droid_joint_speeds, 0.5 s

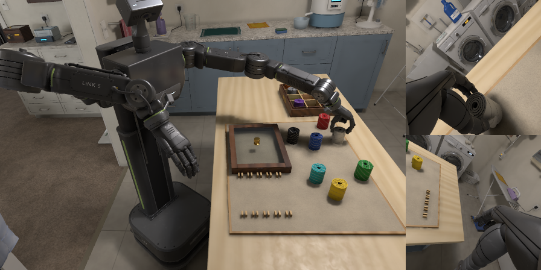R joints -23 128 28 118 91 -49 55, 503 -266 270, 0 0 -100, 100 0 0, 81, tips 13 -10 103, 18 89 104, 3 90 105, -11 90 102, -24 88 86. L joints 81 34 -90 36 64 -51 44, 715 421 67, 0 0 -100, -85 -53 0, 44, tips 13 -10 105, 20 -66 105, 5 -66 105, -8 -34 49, -18 -33 44. Torso joints 733. Base. Camera 903 -594 723, -56 58 -59, 75 66 -7

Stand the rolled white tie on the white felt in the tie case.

[0.00, 0.00, 0.00, 0.01, -0.01, 0.00, 0.01, 0.00, 0.000, 0.000, 0.000, 0.000, 0.000, 0.000, 0.000, 0.000, 0.000, 0.000, 0.000, 0.000, 0.000, 0.000, 0.000, 0.24, 0.36, 0.00, 0.51, -0.04, -0.31, 0.11, 0.64, 0.000, 0.000, 0.000, 0.000, 0.000, 0.000, 0.000, 0.000, 0.000, 0.000, -0.002, -0.003, -0.001, -0.002, -0.002, 0.001, 0.000, 0.000, 0.000]
